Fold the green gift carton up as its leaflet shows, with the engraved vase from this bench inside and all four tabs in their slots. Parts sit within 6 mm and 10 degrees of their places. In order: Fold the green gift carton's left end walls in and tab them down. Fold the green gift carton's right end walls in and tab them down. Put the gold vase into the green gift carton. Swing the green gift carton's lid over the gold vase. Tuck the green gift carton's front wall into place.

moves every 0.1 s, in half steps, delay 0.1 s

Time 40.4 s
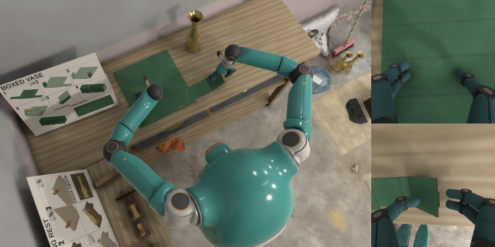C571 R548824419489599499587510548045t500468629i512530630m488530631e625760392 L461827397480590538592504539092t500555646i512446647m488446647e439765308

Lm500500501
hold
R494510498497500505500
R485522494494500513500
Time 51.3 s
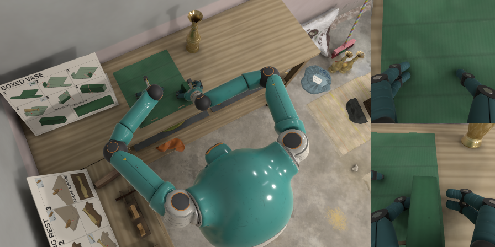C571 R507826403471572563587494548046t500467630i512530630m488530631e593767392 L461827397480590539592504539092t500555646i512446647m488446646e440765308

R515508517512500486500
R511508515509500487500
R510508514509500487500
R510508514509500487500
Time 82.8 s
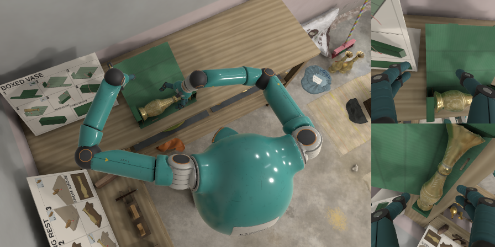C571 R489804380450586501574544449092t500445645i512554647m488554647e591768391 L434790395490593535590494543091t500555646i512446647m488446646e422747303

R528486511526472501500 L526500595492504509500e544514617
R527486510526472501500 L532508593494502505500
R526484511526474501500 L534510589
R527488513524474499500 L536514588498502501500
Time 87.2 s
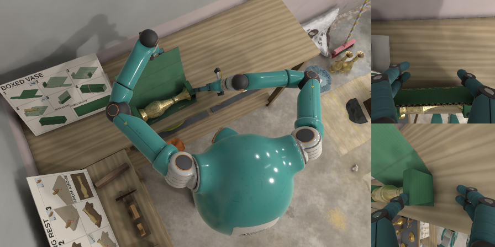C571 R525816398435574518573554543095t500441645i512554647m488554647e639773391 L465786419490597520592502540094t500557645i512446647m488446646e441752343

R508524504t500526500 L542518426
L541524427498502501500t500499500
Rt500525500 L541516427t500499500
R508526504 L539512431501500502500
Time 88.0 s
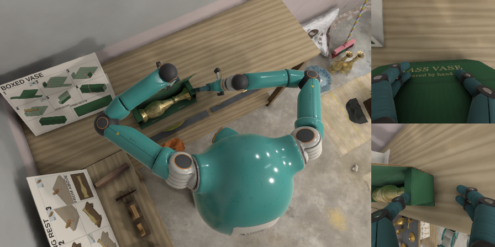C571 R525816398435574518573554543092t500444645i512554647m488554647e639772391 L482792389487596523592502540091t500555646i512446647m488446646e432752331

R493482498t500524500 L508524484498502501500
R529480519501502492500 L504524492500502503500t500501499
R569486536502502493500t500511500 L505528494500502503500
R576476518506500485500t500499500 L508532491
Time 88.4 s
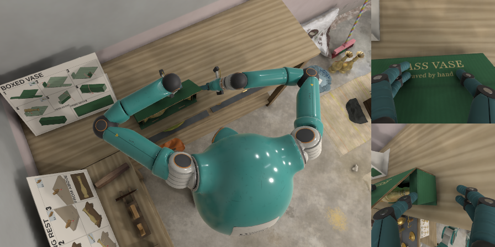C571 R526813399438576519575551542074t500463646i512554647m488554647e639769392 L484797384487596526592502540092t500556645i512446647m488446646e431755329

R558460487512500476500t500483500 L507534490500502503500
R535452467515500469500t500480500 L504536489t500501501
R517456455516500468500t500485499e454438522 L503536490t500502501
R487466445516500468500t500492499 L502534496
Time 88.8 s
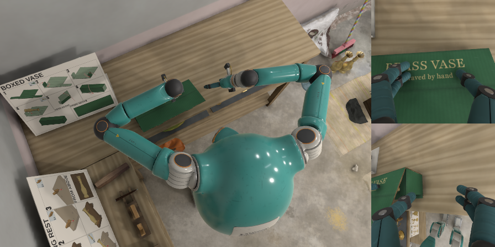C571 R540806398449582525581536546084t500452646i512554647m488554647e644759392 L486802382486595527592502539091t500555645i512446647m488447646e431757328

R458480437515500469500 L502530496m500499501
R435494436512500476500 L500520497t500501500
R422504438510500480500 Lm500499501
R419510441508500481500
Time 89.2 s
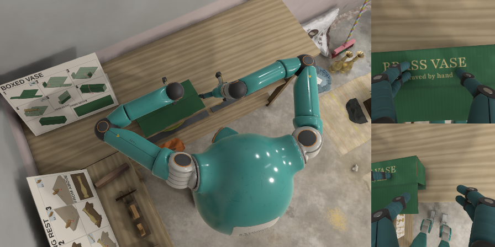C571 R535801387466587535586515549092t500445645i512554647m488554647e621751397 L487806381486595527592503539092t500555646i512446647m488446646e431760328

R424508444508500484500
R452504466506500491500 Lm500498500
R483502488
hold
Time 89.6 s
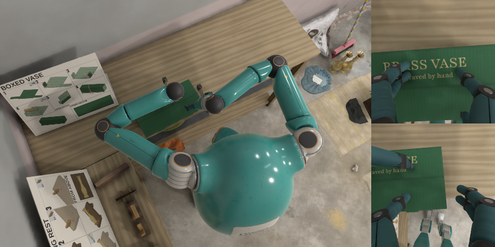C571 R520802375477589540587500549092t500445645i512554647m488554647e594749394 L487806381486595527592503539092t500556645i512446647m488446647e431760328

hold
R503514500
R506526501
R507530500
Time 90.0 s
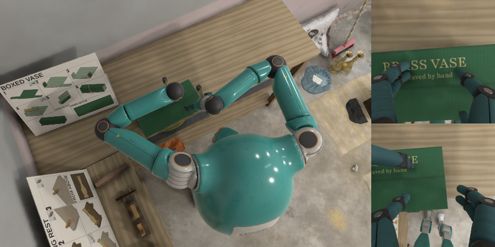C571 R519803374477588541587500549092t500445645i512554647m488554647e594750394 L487806381486595527592503539092t500555645i512446647m488446646e431760328

R506528498
R503526498
R502524499 L498510501497500500500
R502518499 L500498507496500498500
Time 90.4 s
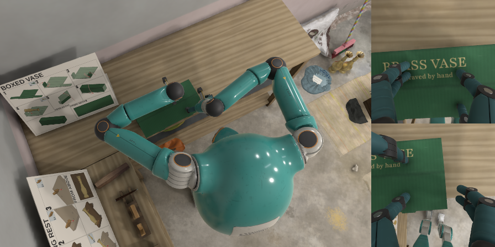C571 R520809374476588541587501549093t500444645i512554647m488554647e596753394 L487806381486595527592503539092t500555645i512446647m488446646e431760328

L497484520493500498500
Rt500501501 L485484554493500498500
R500508503 L474494579492500496500t500499500m500501500
R498520504 L472510580491500494500
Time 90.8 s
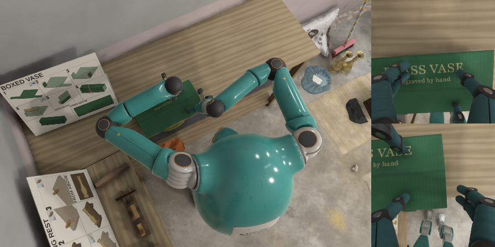C571 R521810374476588540587501549093t500444645i512554647m488554647e596754394 L486804384487596523592503539093t500556646i512446647m488445647e432759331

R496532508 L477522569492500496500
R494536515 L488536541495500496500
R492536519 L500544513496500498500
R491534522502500496500 L505536494
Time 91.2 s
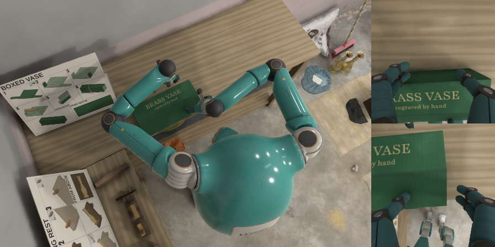C571 R520813375475588540587502549093t500444645i512554647m488554647e596757394 L481807400491598517592502539092t500555645i512446647m488445647e436761336

R490530523 L508520484
R489524526 L506510488
R489516526t500502500 L502506493499500498500
R489510526
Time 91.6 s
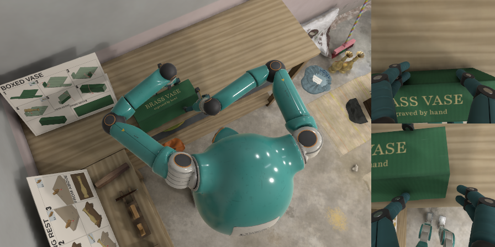C571 R517818379474588540586502550093t500444645i512554647m488554647e597759394 L482813399491598516592502540092t500555645i512446647m488445647e436764336

R491506522
R497500512t500503501
R501496502
R502490499
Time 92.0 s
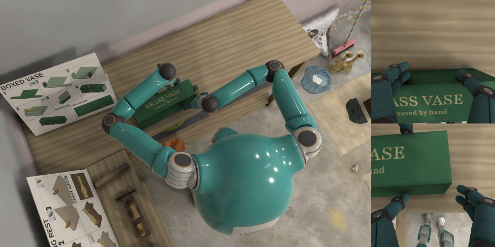C571 R516819382475588540586501551094t500443645i512554647m488554647e596759394 L482813399492598516591501541092t500555645i512446647m488445647e436764335

R501484502
R499486508t500503500
R495490516
R491492522t500503500
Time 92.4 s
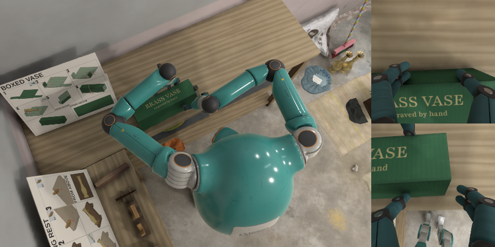C571 R516817381476588540586500551093t500444646i512554647m488554647e596757394 L482813399492598516591501541092t500555645i512446647m488445647e436764335

R491492524 L504504495
R489492526
R489496526
R493504520
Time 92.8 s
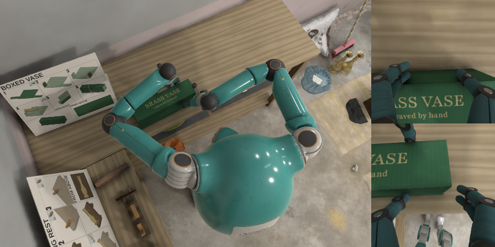C571 R515816383476589540586500551092t500445645i512554647m488554647e596756394 L482813399492598516591501541092t500555645i512446647m488445647e436764335

R496514518 Lm500501500
R496520515
R496522515
R496516515
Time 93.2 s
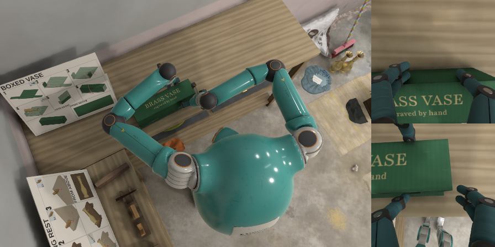C571 R514818384475589539585501552092t500445645i512554647m488554647e596758394 L482813399491598516591501541092t500555646i512446647m488446647e436764335

hold
hold
hold
R504502505t500503501 L500504500
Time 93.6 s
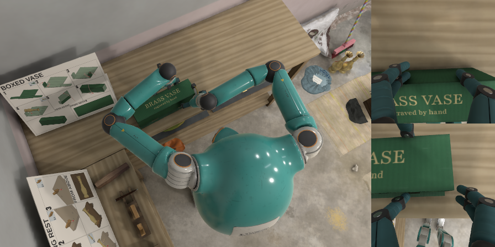C571 R514820384475589539585501552092t500445645i512554647m488554647e596759394 L482813399492598516591501541092t500555646i512446647m488446647e436764335

R509500496 L498498507
R522494486t500503501 L493482510500504503500
R534484482t500499500 L488466507504502505500
R549472489 L490456487509502506500
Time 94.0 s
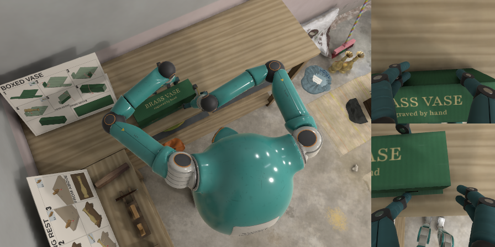C571 R517820383476588540587501550090t500447646i512554647m488554647e597759394 L481812400492598515592502540092t500555645i512446647m488446647e436763336

R559462499 L497458462515500506500
R560454507500500503500t500499500 L507476435520500510500
R557448513498500507500e576462508 L512496416522500513500
R551442522497502512500 L516506414521500512500
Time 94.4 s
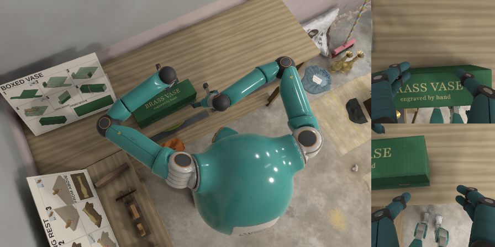C571 R528812382475588541587501549091t500446646i512554647m488554647e608754397 L480804393486596526592503540092t500555645i512446647m488446647e432758330

R543434531498502517500 L517512425517500510500
R539434536497500520500 L511520454510500507500
R536438535497500520500 L502522483
R524462522 L500516497
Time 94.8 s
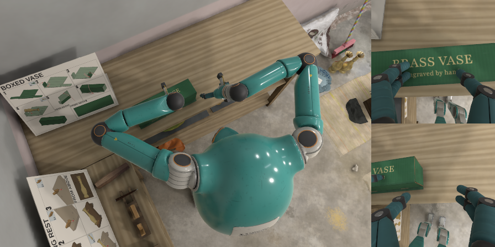C571 R537800387467585540587511549092t500445646i512554647m488554647e627747396 L483805378479590538592504540092t500555645i512446647m488446647e428759323

R506488508500500503500 L500514497
Lt500501500
hold
R500500500
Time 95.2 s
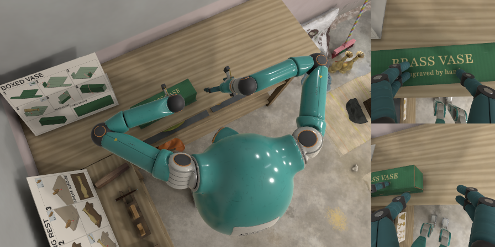C571 R541793391461583539586518549092t500445646i512554647m488554647e635745395 L483806378478589540591504540092t500555645i512446647m488446646e428759323

hold
L500502497
L500482497m500500501
L488456504t500501501
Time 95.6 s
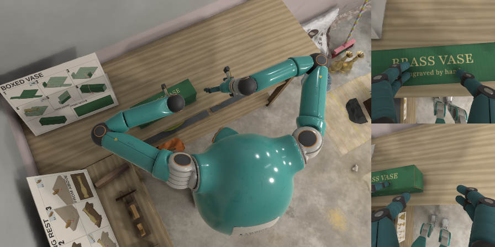C571 R541793391461583539586518549092t500445646i512554647m488554647e634745395 L483806378479590539591504540092t500555645i512446647m488446646e428759323

L470436513
L453430520501500502500t500499500
L439430525
L448448521
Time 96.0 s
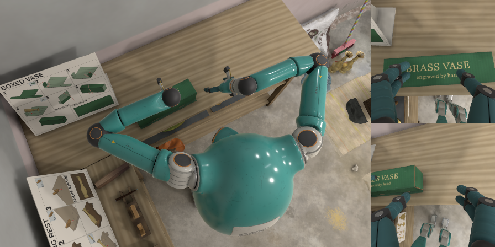C571 R541793391461583539586518549092t500445646i512554647m488554647e634745395 L479796379478590539591505540093t500556646i512446647m488446647e426751319

L473474510
hold
hold
hold
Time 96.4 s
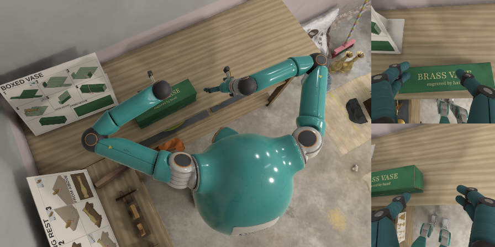C571 R541793391461583539586518549092t500445646i512554647m488554647e634745395 L470787382478589539591505540092t500555646i512446647m488446647e425746314

hold
hold
hold
hold
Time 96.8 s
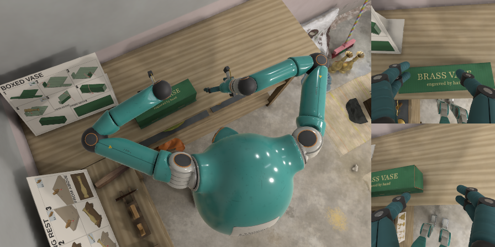C571 R541793391461583539586518549092t500445646i512554647m488554647e634745395 L471787382478589539591505540092t500555646i512446647m488446647e425746315

hold
hold
hold
hold
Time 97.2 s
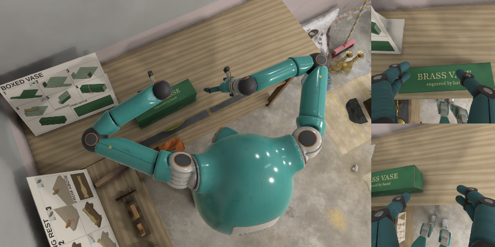C571 R541793391461583539586518549092t500445646i512554647m488554647e634745395 L471787382478589539591505540092t500555646i512446647m488446647e425746315

done
